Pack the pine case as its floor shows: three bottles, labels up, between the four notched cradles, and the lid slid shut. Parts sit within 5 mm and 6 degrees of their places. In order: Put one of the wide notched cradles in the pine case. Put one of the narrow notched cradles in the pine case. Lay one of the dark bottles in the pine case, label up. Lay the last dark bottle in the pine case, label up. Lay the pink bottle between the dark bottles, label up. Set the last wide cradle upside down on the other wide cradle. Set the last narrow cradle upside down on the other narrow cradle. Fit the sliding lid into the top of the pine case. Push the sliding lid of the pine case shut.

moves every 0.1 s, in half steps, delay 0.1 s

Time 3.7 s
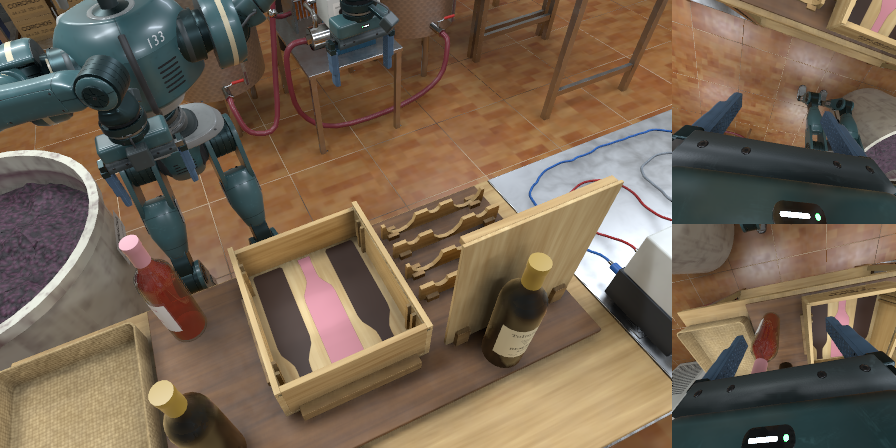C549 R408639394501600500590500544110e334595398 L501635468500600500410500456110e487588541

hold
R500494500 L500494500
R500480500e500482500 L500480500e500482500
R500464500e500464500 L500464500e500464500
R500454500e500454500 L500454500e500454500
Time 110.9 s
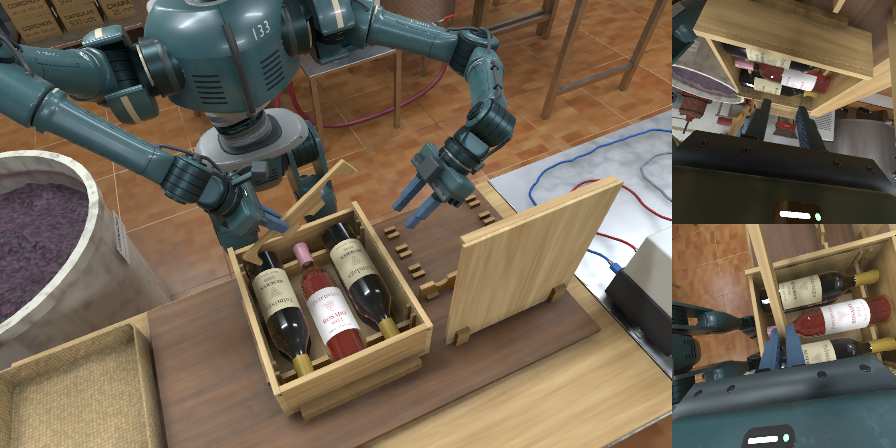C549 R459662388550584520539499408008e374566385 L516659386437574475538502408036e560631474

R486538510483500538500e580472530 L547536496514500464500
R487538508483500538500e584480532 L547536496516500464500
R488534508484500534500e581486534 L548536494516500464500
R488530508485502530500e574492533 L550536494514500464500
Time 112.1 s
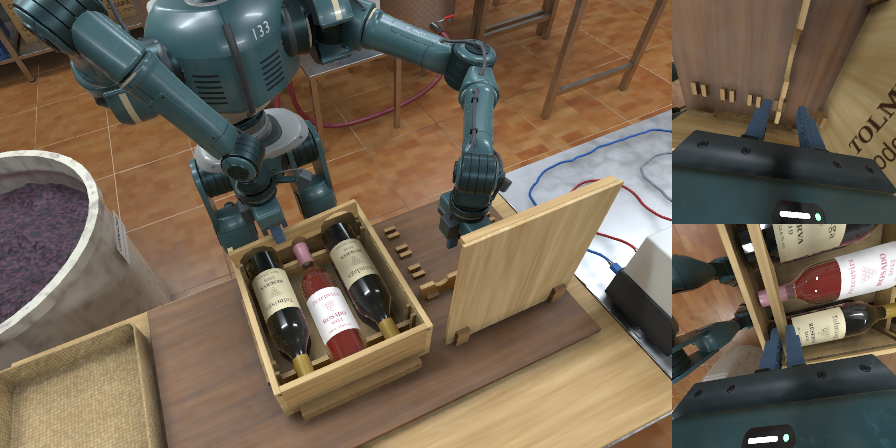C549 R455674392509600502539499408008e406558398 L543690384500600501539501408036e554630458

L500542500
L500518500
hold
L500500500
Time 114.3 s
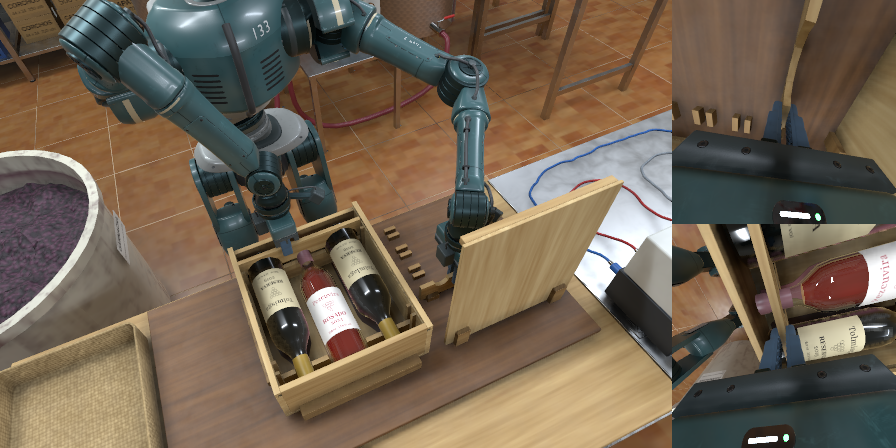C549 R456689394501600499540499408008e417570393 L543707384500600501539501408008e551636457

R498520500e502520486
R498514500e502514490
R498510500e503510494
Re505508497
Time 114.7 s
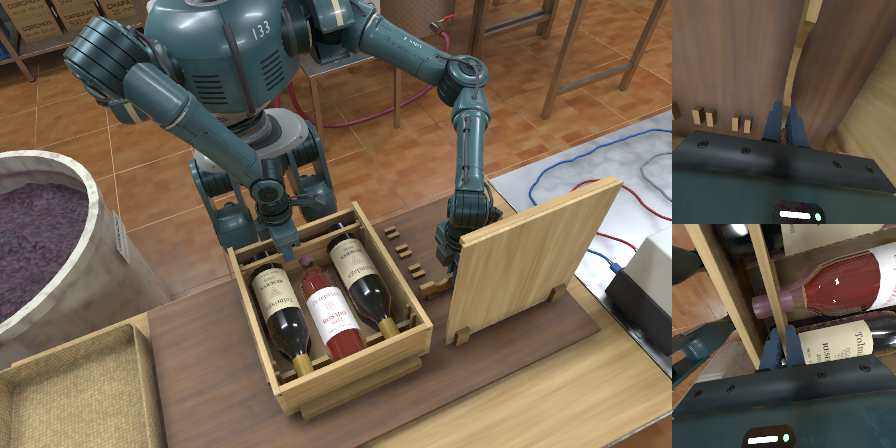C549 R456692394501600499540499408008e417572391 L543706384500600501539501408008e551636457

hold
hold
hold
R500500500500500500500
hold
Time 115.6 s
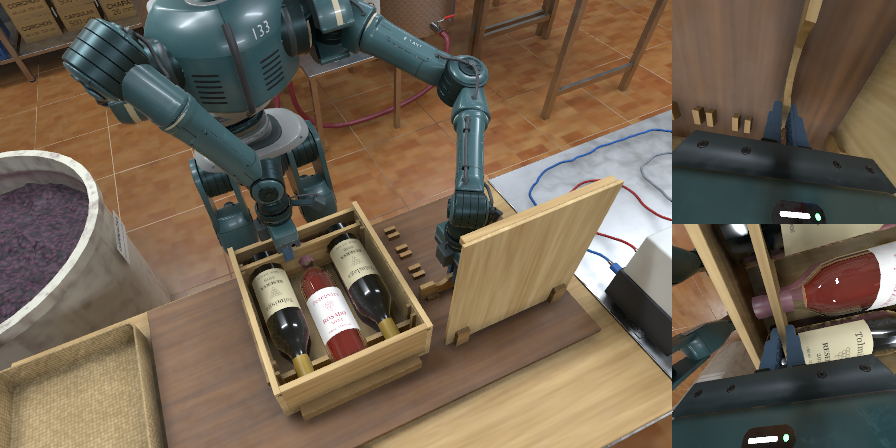C549 R456692394501600499540499408014e416573391 L543707384500600501539501408008e551636457

hold
hold
R500494500 L500494500
R500480500e479494490 L500478500
R500460500500498500516e457490481 L500452500
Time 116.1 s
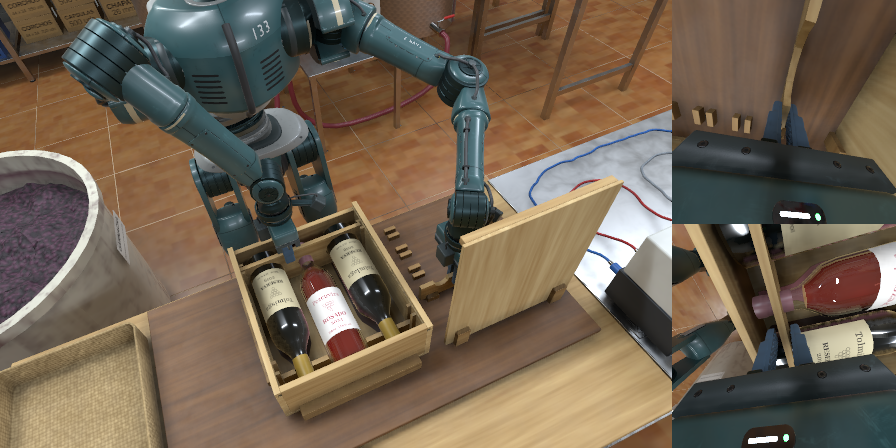C549 R456691394501600499540499408020e415572390 L543706384500600501539501408008e552635457

R500436500503498496500e430488472 L500420500
R503430496506498489500e411494465 L498398500
R505448493512498480500e402514455 L496390499500500502500
R506470489517496472500e399540448 L494392499499500504500
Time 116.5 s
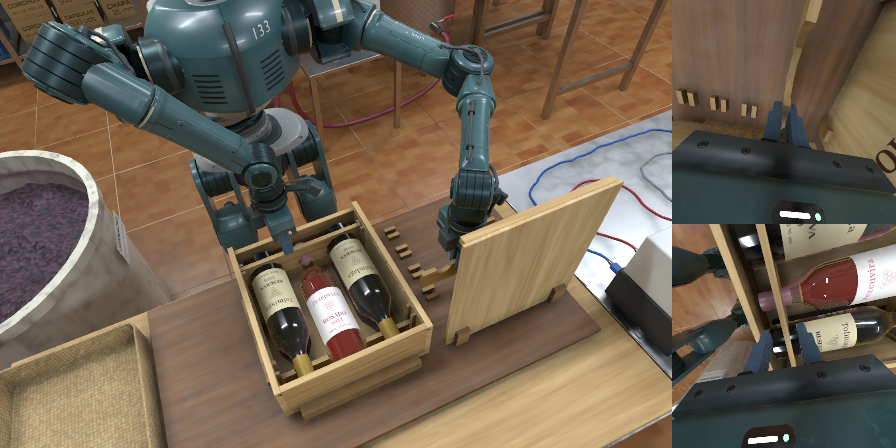C549 R456679393506600502541499409036e398571383 L543689384500600501539501408008e554628458

R508484487519496469500e400554453 L486402500499500508500
R508486487520496467500 L476412500496500513500
R510486490520494467500 L464422500492500521500
R510484491522494467500 L455432501489500527500
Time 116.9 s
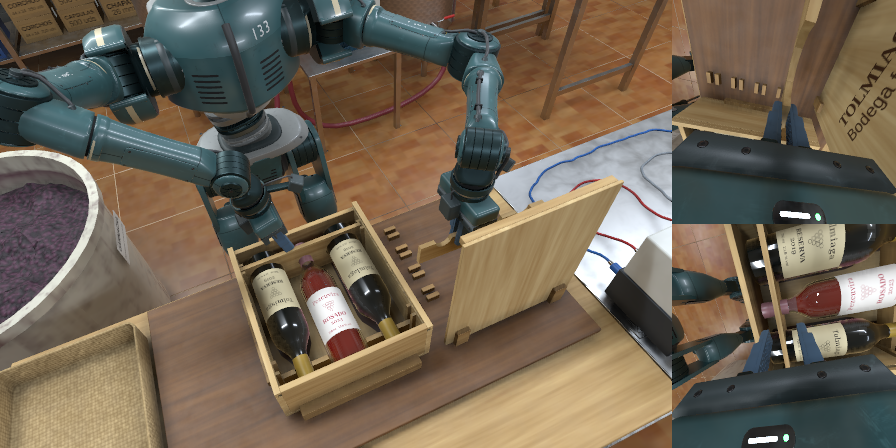C549 R458675391529595515544501410036e378583376 L539668384492600498539501408008e556622459

R510484490522494467500 L445440499487500530500
R508482489520496467500 L438444498486500534500
R508482489520496467500 L438446498486500536500
R508482489520494467500 L438446498484500536500
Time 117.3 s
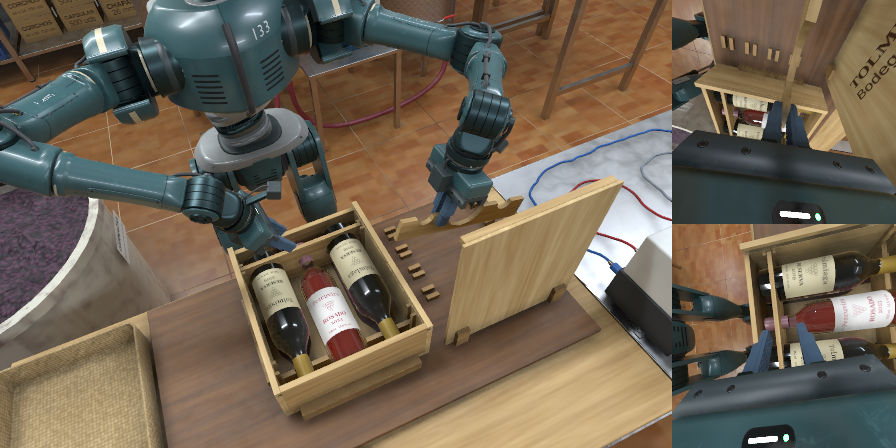C549 R459671389549582529548503412036e363597373 L527656384470595489539502408008e557622462

R508482487520494467500 L438446498484500536500
R506480489520494467500 L439448500486500536500e505506517
R506478487520494465500 L439452500486500536500e505506517
R506478487520494465500 L439460500484500536500
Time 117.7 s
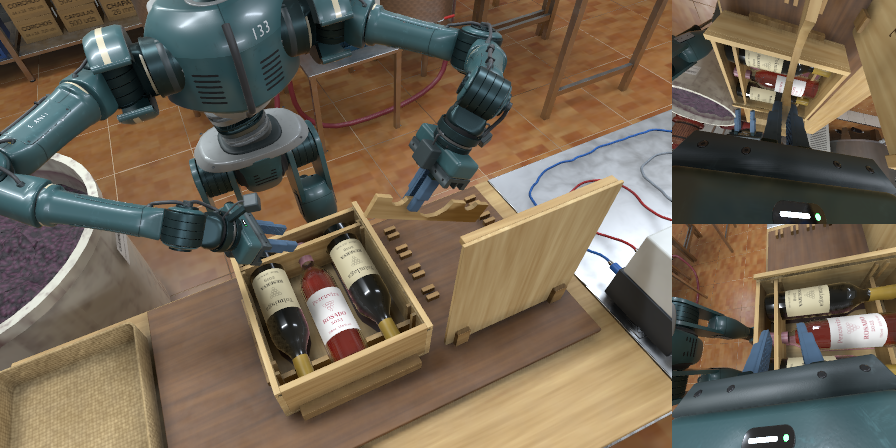C549 R461668386563566540551503414036e355609374 L516646383449584480539502408008e558623464

R504478487522496465500 L441466500484500536500
R504478487522496465500 L443472501484500536500
R504478489520494465500 L443476501484500536500
R504478487520494467500 L443480501486500536500
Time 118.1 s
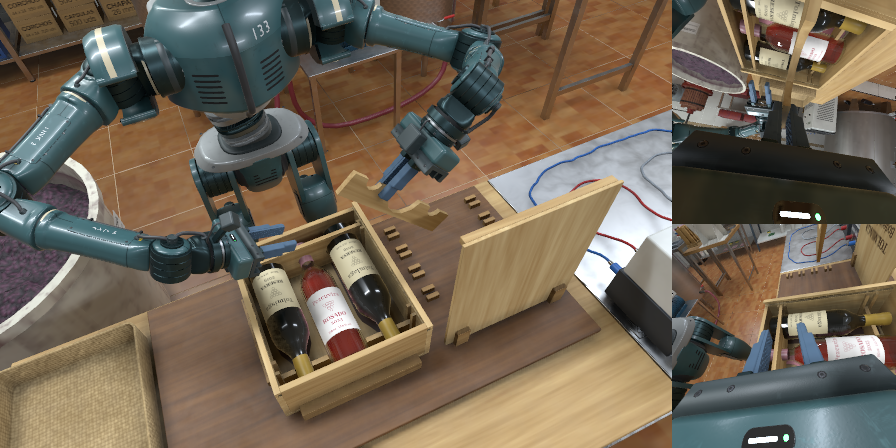C549 R462663383576538552555502417036e350626377 L502638384428563471539501408008e558629469

R504478487520496467500 L445484501486500536500
R502478486520496467500 L445484501484500536500
R500480488517496470500e511534506 L447484501484500536500
R500484490512496476500 L447482503484500536500
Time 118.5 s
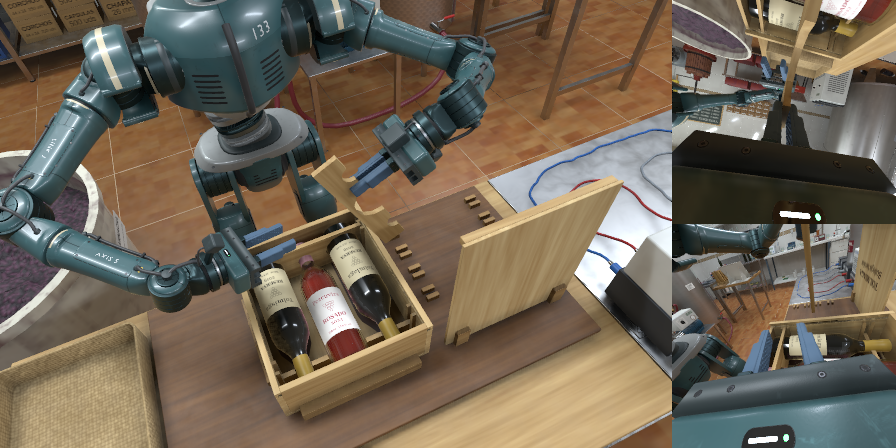C549 R462659380581512558558500419036e352635379 L490634384415539465539501408008e557637472

R501490494509498483500 L447482503484500536500
R501494496506498491500 L451484502486500534500
R500498498 L457484503487500530500
L465486502490500525500
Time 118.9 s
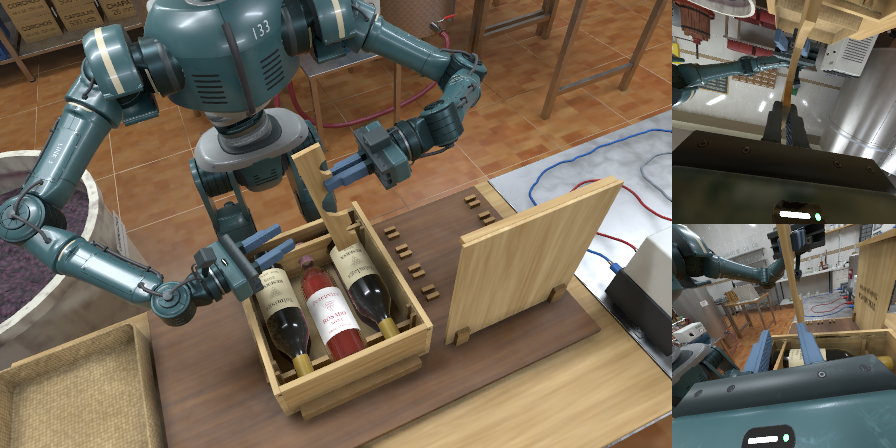C549 R462657379580501559559498420036e353638379 L481631384409515462538501408008e554645473

L475492502493500517500
L488496500496500510500
L494498501
hold
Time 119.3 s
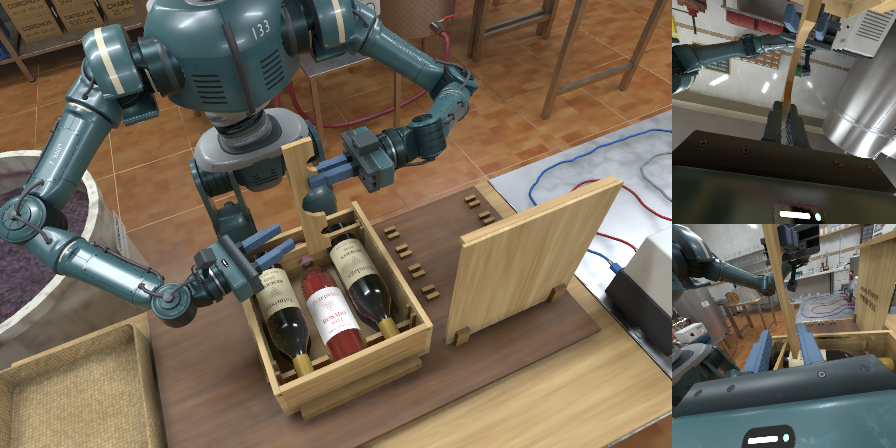C549 R462657379580501560560498420036e354638379 L475629385408500461539501408008e550651473

hold
hold
R504500503500506500500
R509500506502512500500
R516500511502520500500
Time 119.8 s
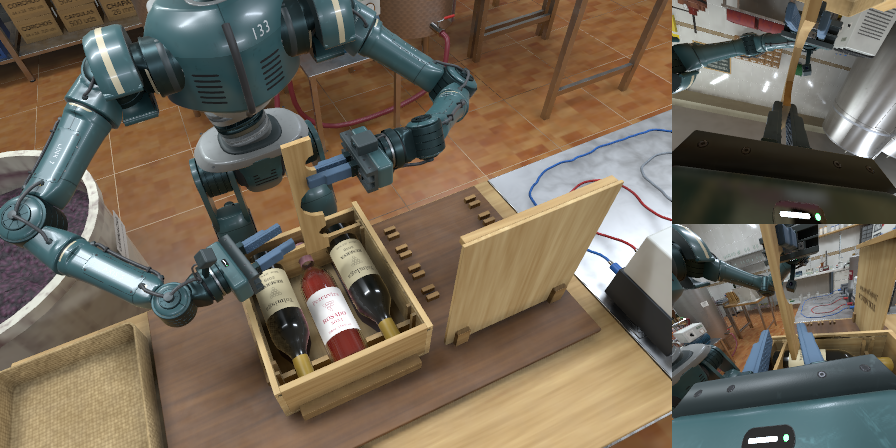C549 R463657379582501558558498418036e352638380 L475629385408501462538501408008e551651473

R522498512502528500500
R530498515502528500500
R533500518500520500500
R532500516500510500500
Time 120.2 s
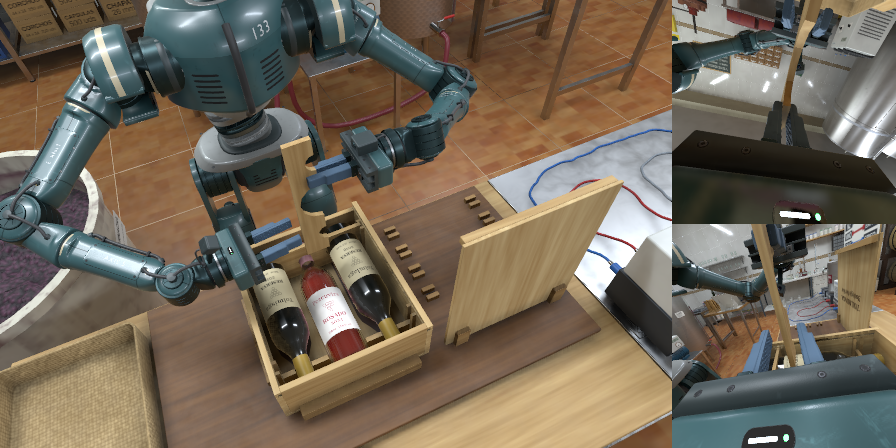C549 R468657382591500542542500409036e349640382 L475629385408501462538501408008e551651473

R524500512500504500500
R513500506
hold
hold
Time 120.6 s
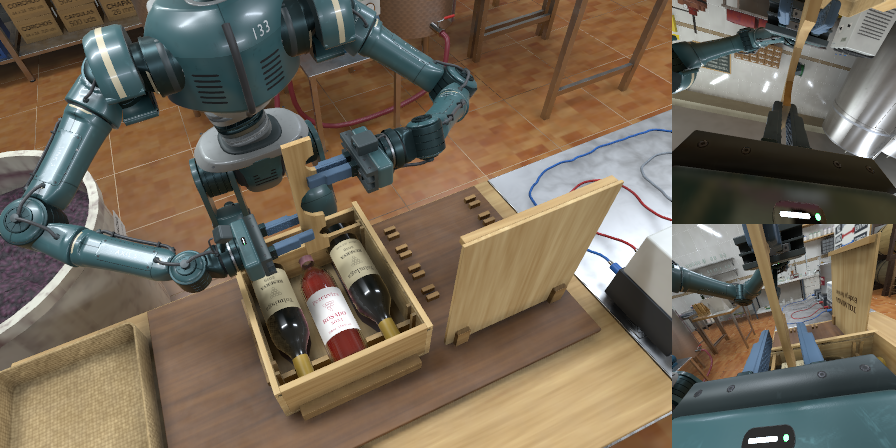C549 R472657384592500539539499408036e351642382 L475629385408501462538501408008e551651473

R500500500500500500464
hold
hold
hold
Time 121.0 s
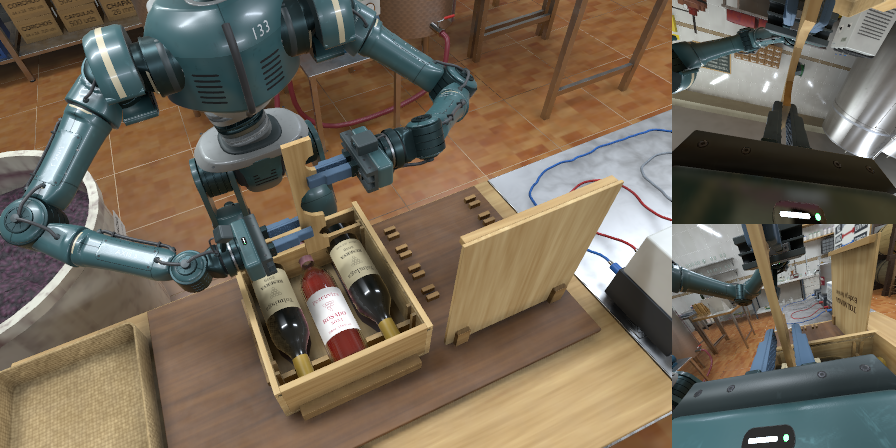C549 R472657384592500539539499408014e351642382 L475629385408501462538501408008e551651473

hold
hold
hold
hold
L500500500500502500514
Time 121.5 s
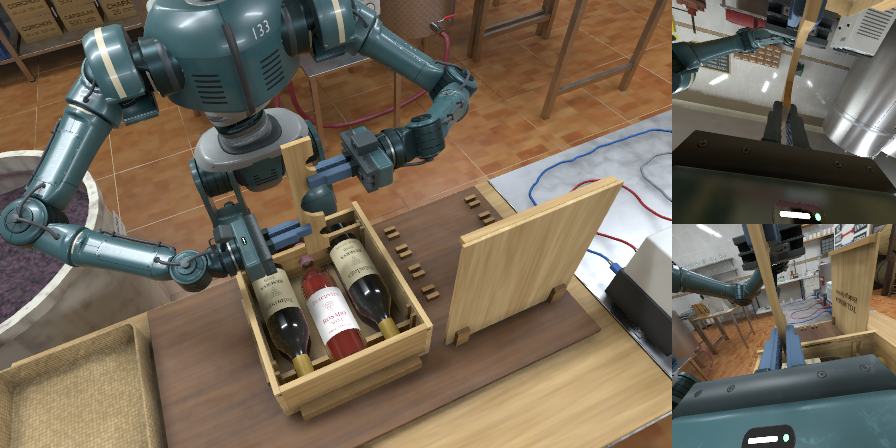C549 R472657384592500539539500408008e351642382 L475629385408501461539501408008e551651473

hold
hold
hold
L509500506
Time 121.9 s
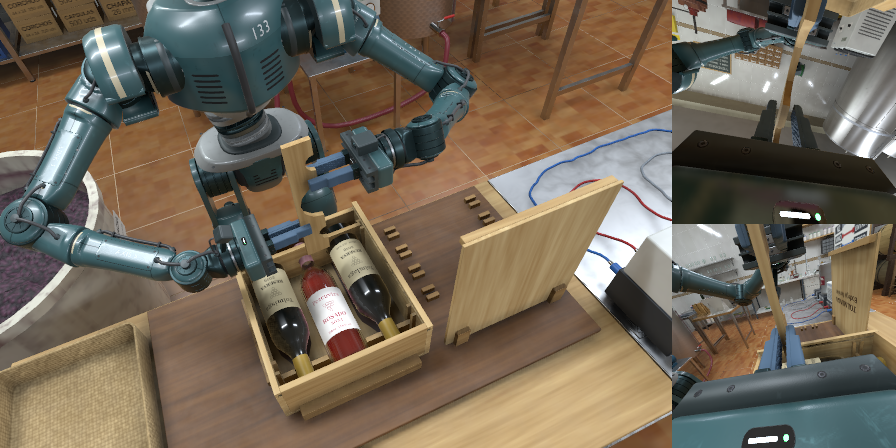C549 R472657384592500539539499408008e351642382 L475629385408501462538501408022e550651473

L526500513
R500500498500500502500 L547500520498502500526
R499500492497500506500 L566502527494502497500
R499504484494500513500 L561504524491508490500
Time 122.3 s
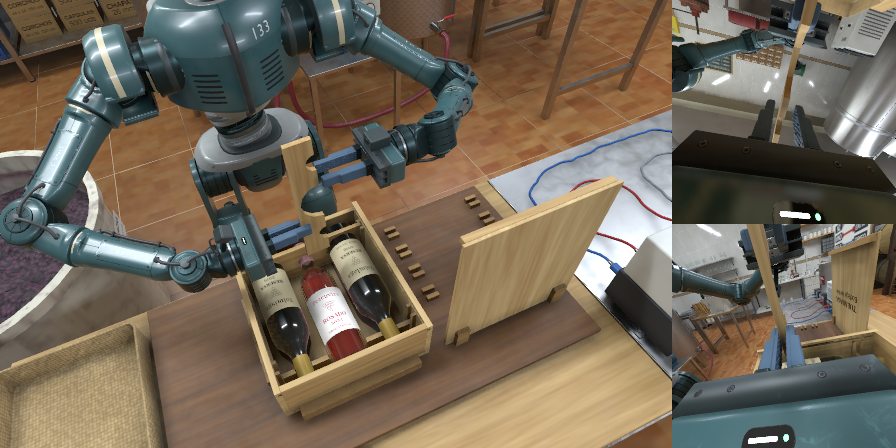C549 R472657384592502539539499408008e351640381 L484629389407501463537499407035e552651479

R500506476490500521500 L536508514485514483500
R498506465487500528500 L514512502479518478500
R497508459484500534500e513420474 L503514496478520474500
R495506457483500538500e518414475 L503514496478520474500
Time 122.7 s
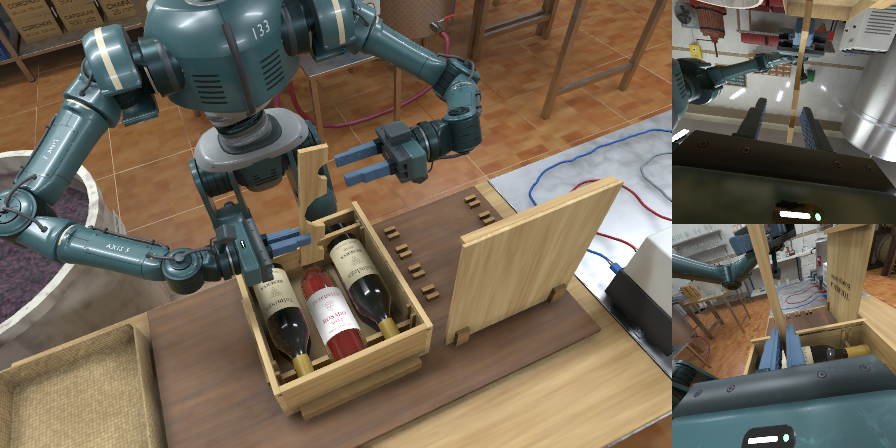C549 R472658377590522538540499408008e353628377 L489631390404510473525482405048e553649475

R497506457483500538500e526414478 L505514497478520474500
R497506455482500537500 L504514499478522474500
R497504455482500537500 L507512497476522476500
R499502457483502538500 L511512498478522476500
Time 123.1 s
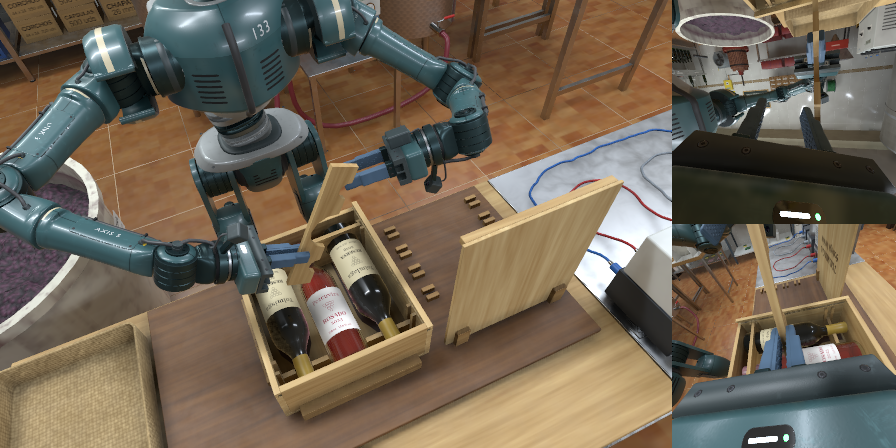C549 R471659368580550534540499408008e359612373 L490634390404524485505464407048e552647468

R501502458483502538500 L512514498478524476500
R501506458482500537500 L514512498478524476500
R501512458482500537500 L514512498477524478500
R505516458483500538500 L516512499478524476500
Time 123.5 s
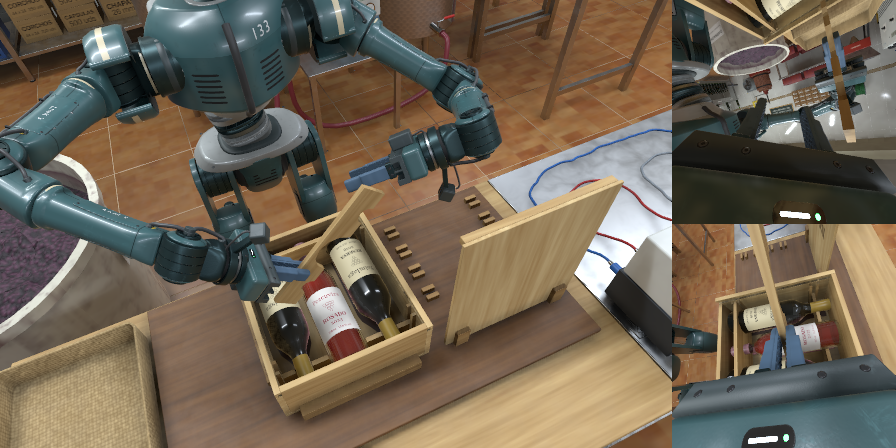C549 R471660359565571527540499408008e367601372 L493636389407537495485451414048e551644462

R507522461484502536500 L519512497480524476500
R507526461482502535500 L521510495479524478500
R507528461482500535500e582474510 L521510497479526478500
R509528461483500538500 L523508498480526476500
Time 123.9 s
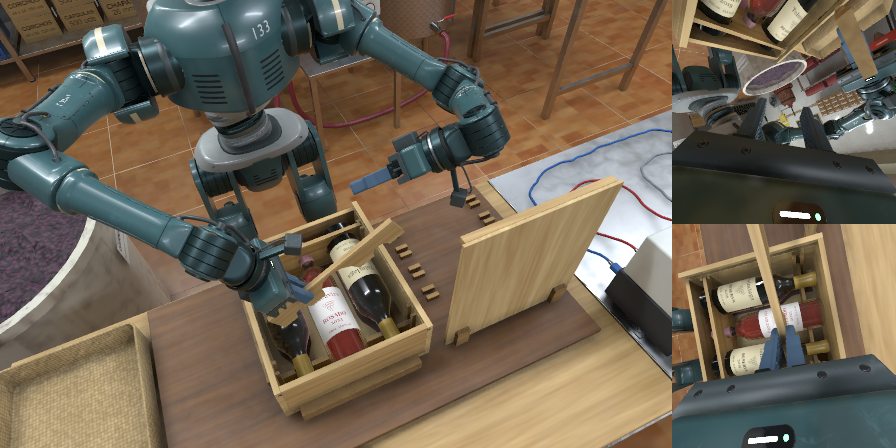C549 R472665351544588518539499408008e381593372 L497639389414551505462443427048e549640456

R508528463484500536500 L525508496479526478500
R508528465484500536500e579514513 L527508494479528478500e501464480
R506524466484500532500e571524514 L528506493482528477500e505450485
R505518472488502524500e555522511 L530504493482526477500e510444488
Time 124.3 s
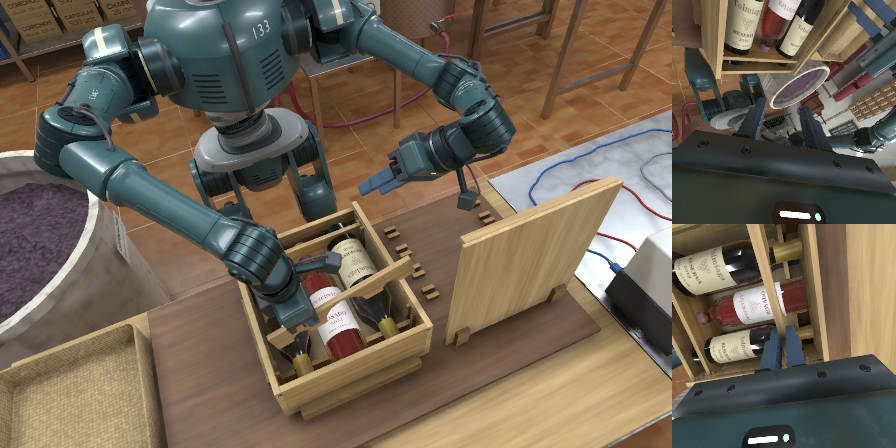C549 R473671342516598506540499408008e403594375 L503640387427567513437441449048e549631450

R503510482493500515500e535518508 L532504493481528479500e508446489
R501504492497500508500e517512505 L534502493483528479500e503442492
R501502496497500504500 L534500492484528477500e502444490
L536500490484530477500e498446489
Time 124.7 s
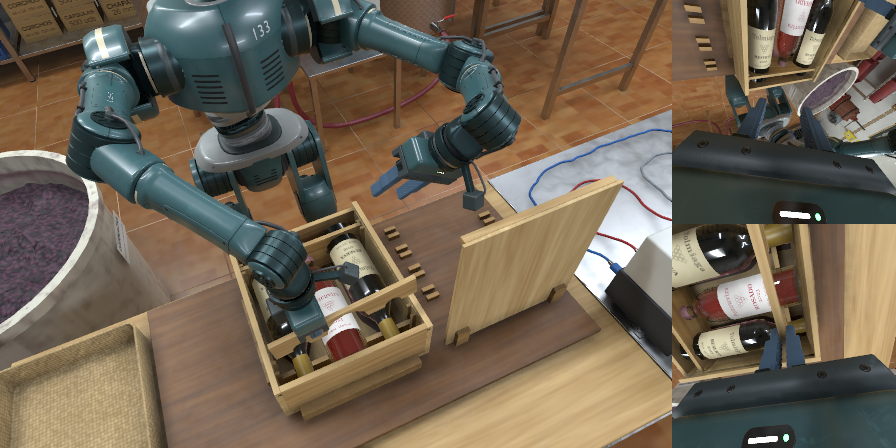C549 R474673339508600502540499408008e408597376 L510641386441579517420447470048e550619448

R500500500 L537498488486530477500e496444487
Re496500499 L538498488488530478500e493442491
L540496489488530478500e491444490
L543494487488532478500e488452488
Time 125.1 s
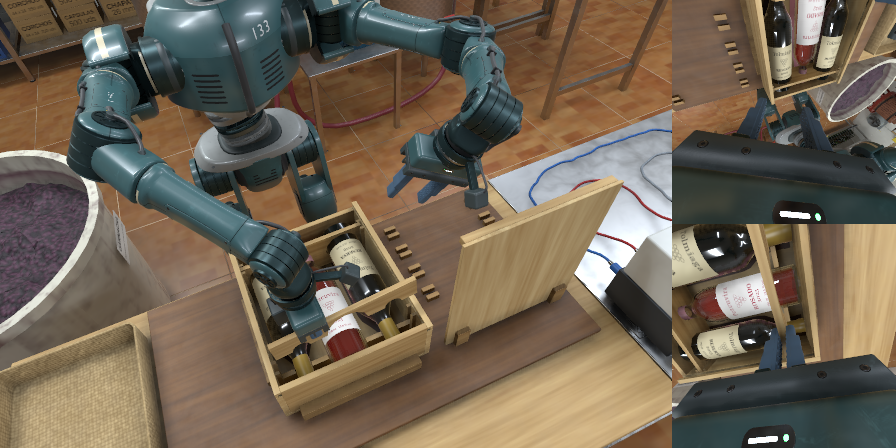C549 R474673339508600502540499408008e408596376 L518640383459589520409459494048e548608446

L543492487488532478500e488458490
L543488487490532478500e486458489
L545486485492532478500e482458487
L547486486494532477500e480458486
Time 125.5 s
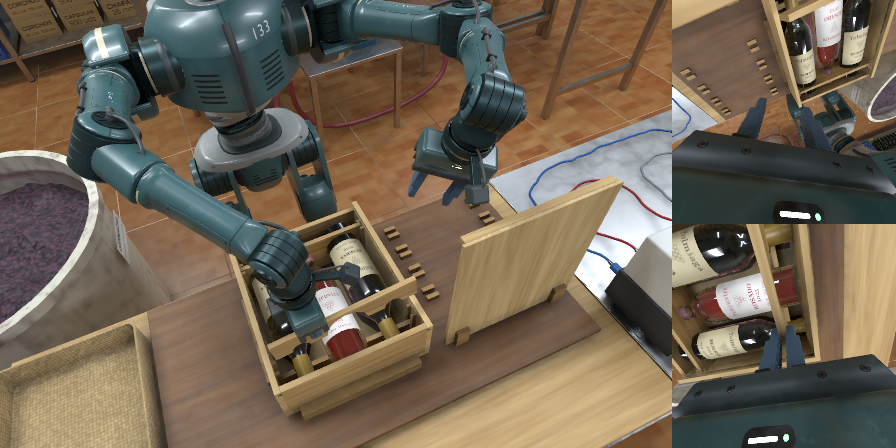C549 R474673340508600502540499408008e408597376 L527638380478595520405474519048e545599443

L549484486496532477500e478456488
L549480484496532477500
L550478482496532477500
L552476482498532475500
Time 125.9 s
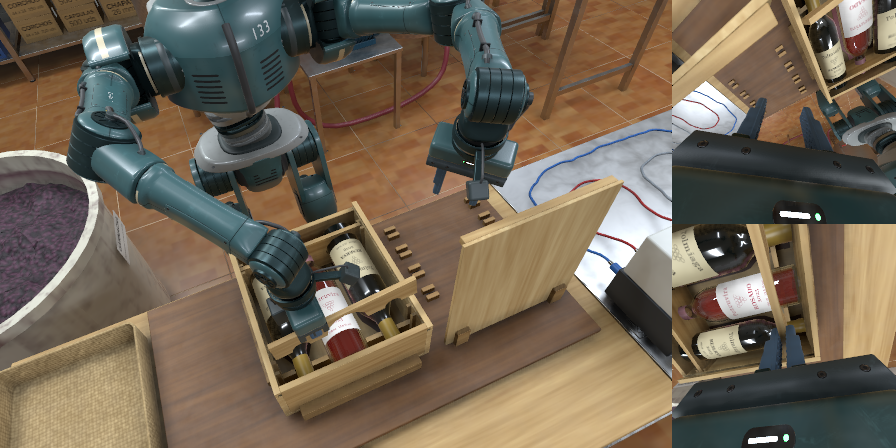C549 R474673340508600502540499408008e408597376 L537634377499598520410490542048e541592440

L552474482500532476500
L550472482502532476500
L552474480504532476500
L550476480506532477500
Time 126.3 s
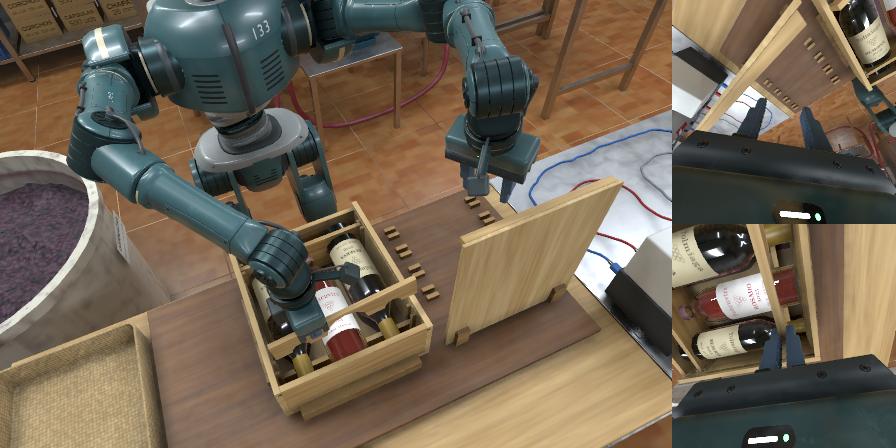C549 R474673340508600502540499408008e408597376 L548628373520596519421504561048e535588437

L550480482508532477500
L547488486512532480500
L545496487515530482500
L545502487517530481500
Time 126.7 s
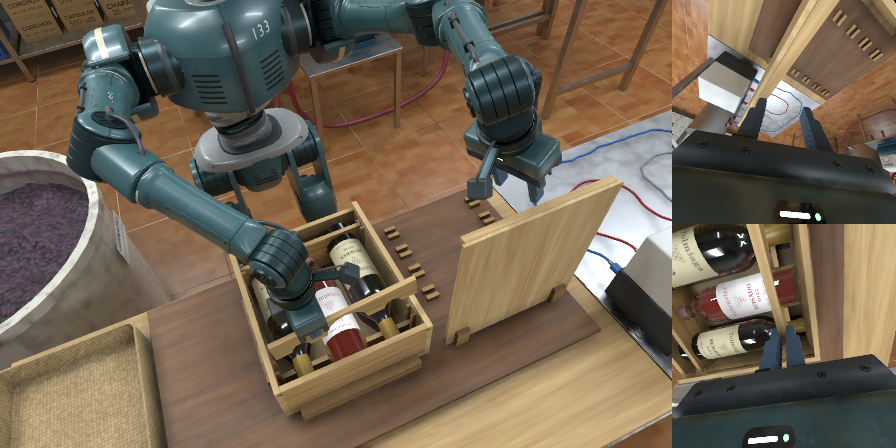C549 R474673340508600502540499408008e408597376 L558626370538590520438509578048e530588433

L543506487519530481500
L538508490521528483500
L534508492519524485500
L528506493514518488500
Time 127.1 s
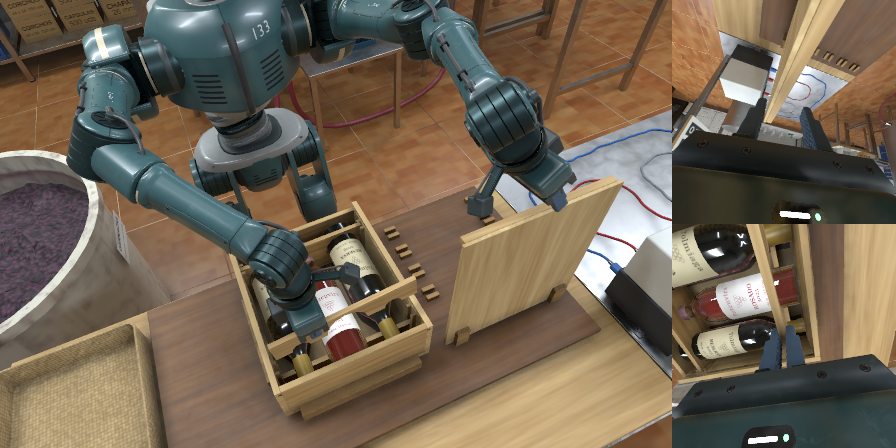C549 R474673339508600502540499408008e408597376 L566627368551583523454504589048e527590429

L519504495509512493500
L511502498505508497500
L504500499502504498500
hold
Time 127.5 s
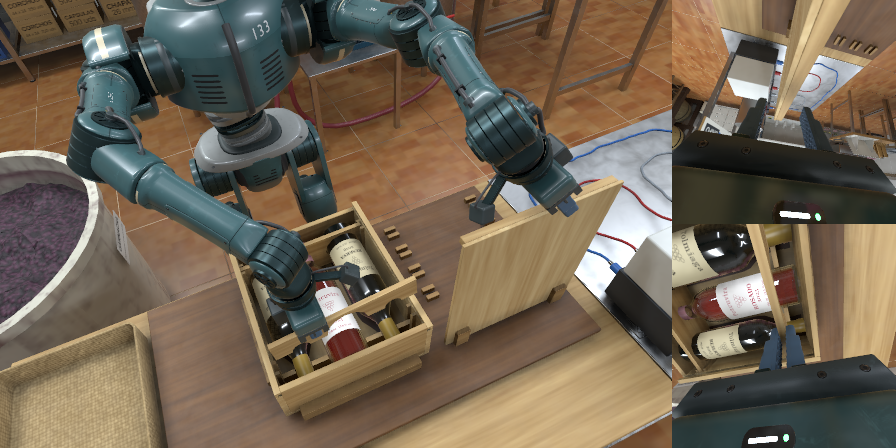C549 R474673339508600502540499408008e408597376 L569627367557579523462500593048e525592428

hold
hold
R498502500 L500504502
R498504498 L500508502
R497508493 L499514504500498500500
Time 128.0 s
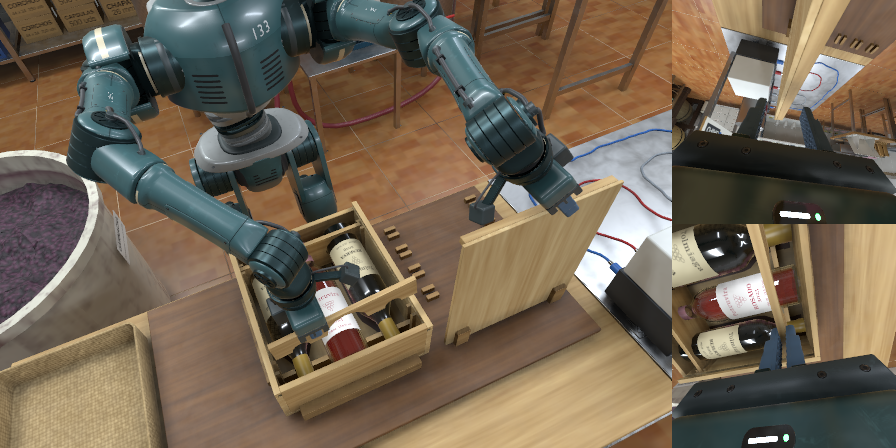C549 R473673339508600502540499408008e408597376 L569628367557579523462500593048e525592428

R495510491 L497524504
R495518493500502500500 L499536504
R496524497500502502500 L500544502e513508508
R498526500499500504500 L500544500
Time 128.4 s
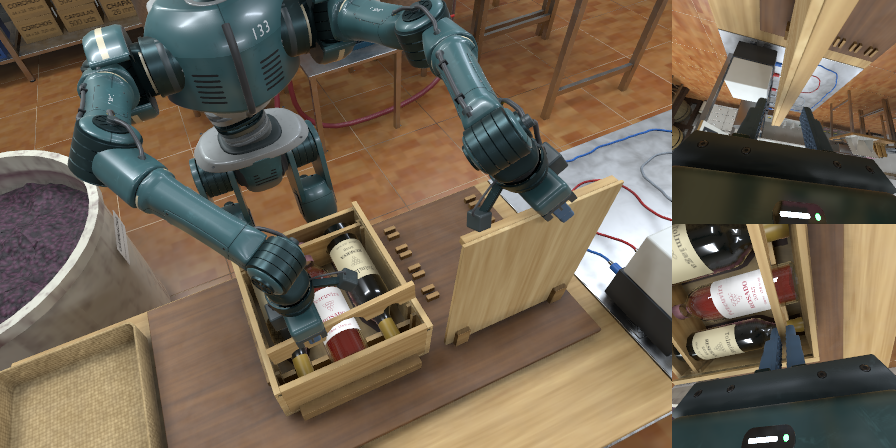C549 R473676338508600502539499408008e408599376 L569634367557579524461500592048e528594429

R498524498497500508500 L500538500
R498528498497500508500e514526500 L500530500
R502532502497500508500e512528502 L500520500500500500460
R502534500497500506500 L500508500500500500460
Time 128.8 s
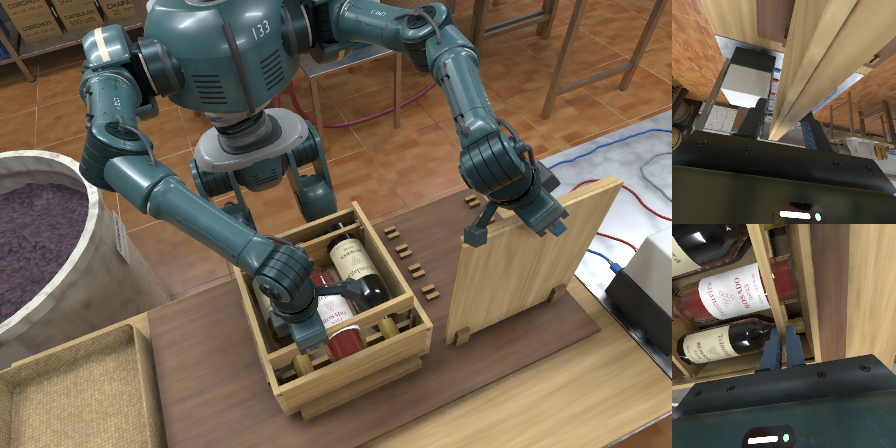C549 R472682338503600501539499408008e411604376 L569641367557579524461500592048e529596429

R502534500497500506500 L500502500500500500460
R502534500 L500498500500500500462
R502534500
R500528500
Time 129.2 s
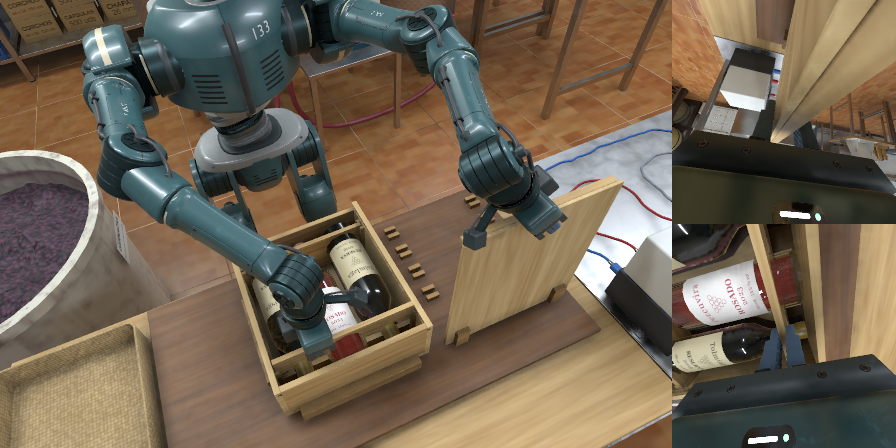C549 R473689338500600499539499408008e414609377 L569642367557579524461500592020e529596429

R500520500
R500512500
R500508500
hold
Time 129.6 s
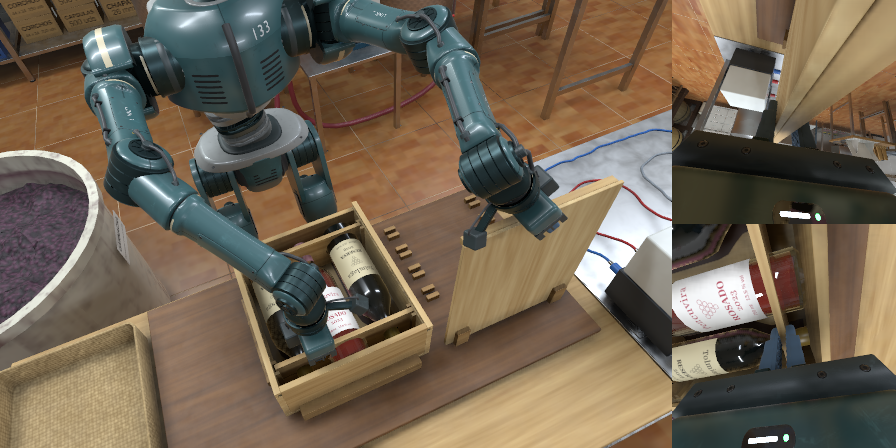C549 R473693338500600499539499408008e414611377 L569642367557578524461500592020e529596429

hold
hold
R500504500500500500512
hold
hold
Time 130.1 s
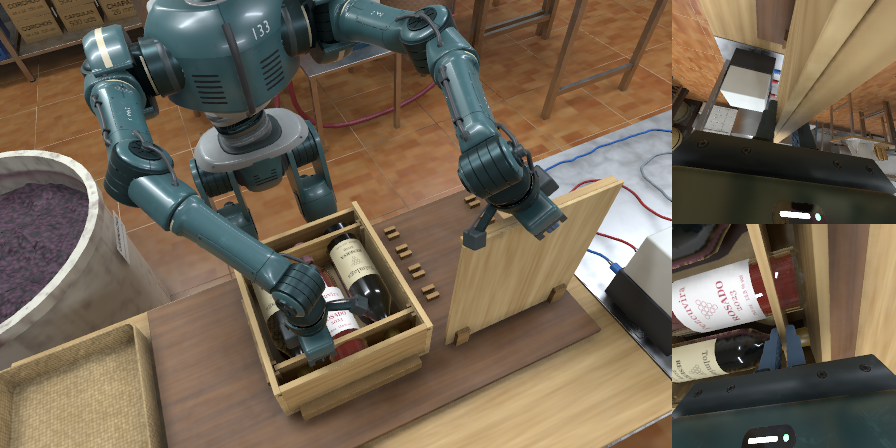C549 R473693338500600499539499408018e414611377 L569642367557578524461500592020e529596429

hold
R500488500 L500496502
R500472500 L500492502
R494450499 L500478502
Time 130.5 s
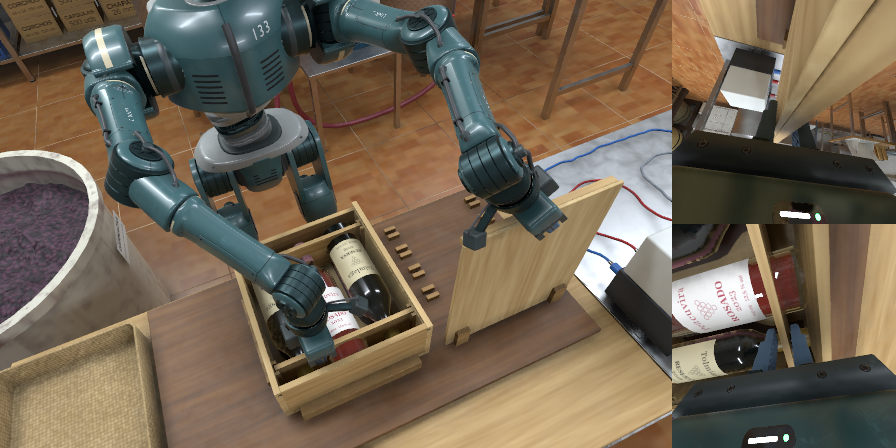C549 R473693338500600499539499408020e414611377 L569642367557578524461500592020e529596429

R486430500 L500464500
R468422499 L497452506
R446434497 L494448513
R424448495 L489448531
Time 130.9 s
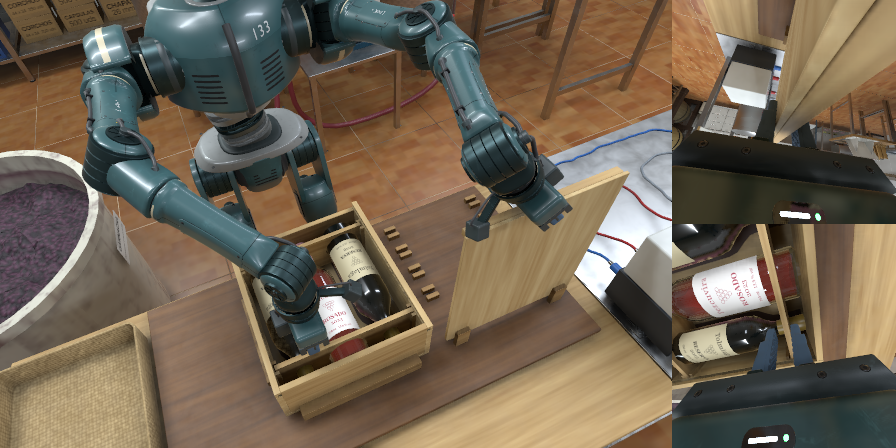C549 R468678338501600499539499408020e405598375 L569634368557579523461501592020e530592431

R410458495 L480456557
R410464495 L472466582e558458575
R424470495e424480495 L468476594e553454582
R442478496 L468482592e543452582
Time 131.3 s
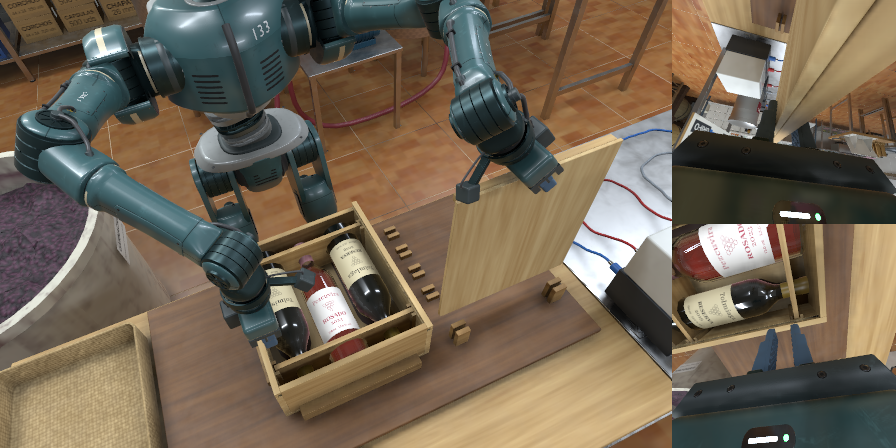C549 R453671337501600499539499408020e391591373 L566626378558578523462501592020e538586440

R462486498500500502500 L472486580e526456571
R480492499 L479490561e513466553
R492498499 L487494540e508480534
L492496521
